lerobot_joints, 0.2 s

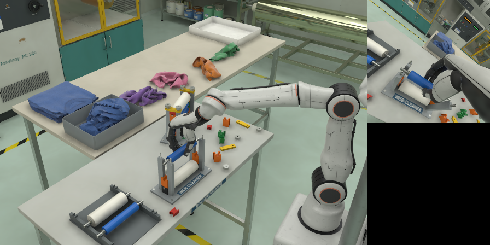R joints -19 -2 104 -34 51 23, 612 156 170, 1 3 -100, 99 -11 1, 26, tips 21 44 177, 33 91 178, 9 91 178, -14 61 79, -31 60 72. Torso joints 388. Base. Camera -46 1205 1103, 44 -71 -54, -85 -53 0
{"j1.pos": -18.9, "j2.pos": -1.7, "j3.pos": 104.5, "j4.pos": -33.6, "j5.pos": 51.1, "j6.pos": 23.0, "grip.pos": 19, "thumb_x.pos": 21.3, "thumb_y.pos": 43.8, "thumb_z.pos": 176.6, "index_x.pos": 33.1, "index_y.pos": 91.0, "index_z.pos": 177.7, "middle_x.pos": 8.6, "middle_y.pos": 91.0, "middle_z.pos": 177.9, "ring_x.pos": -14.2, "ring_y.pos": 61.1, "ring_z.pos": 79.3, "little_x.pos": -31.1, "little_y.pos": 59.6, "little_z.pos": 72.3, "t1.pos": 387.5, "forward.pos": 0.0, "left.pos": 0.0, "turn_left.pos": 0.0}

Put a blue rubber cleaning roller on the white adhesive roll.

{"j1.pos": -19.1, "j2.pos": -0.6, "j3.pos": 109.2, "j4.pos": -34.5, "j5.pos": 44.7, "j6.pos": 28.5, "grip.pos": 8, "thumb_x.pos": 24.2, "thumb_y.pos": 71.1, "thumb_z.pos": 167.7, "index_x.pos": 31.5, "index_y.pos": 78.3, "index_z.pos": 174.1, "middle_x.pos": 8.0, "middle_y.pos": 77.3, "middle_z.pos": 172.2, "ring_x.pos": -14.5, "ring_y.pos": 60.6, "ring_z.pos": 79.5, "little_x.pos": -30.6, "little_y.pos": 59.6, "little_z.pos": 72.6, "t1.pos": 387.6, "forward.pos": 0.2, "left.pos": 0.1, "turn_left.pos": 0.0}
